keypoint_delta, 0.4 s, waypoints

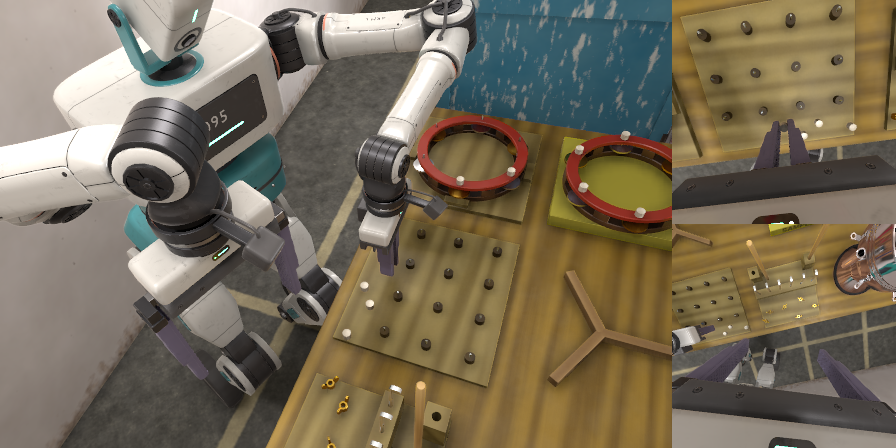R -157 502 287, 0 100 0, -69 0 -72, 128. L 14 774 546, 1 100 0, -38 0 -93, 14. Base. Camera 820, -8 76 64, 99 11 0

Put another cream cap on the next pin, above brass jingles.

L539467538505501515494501488 B500500500
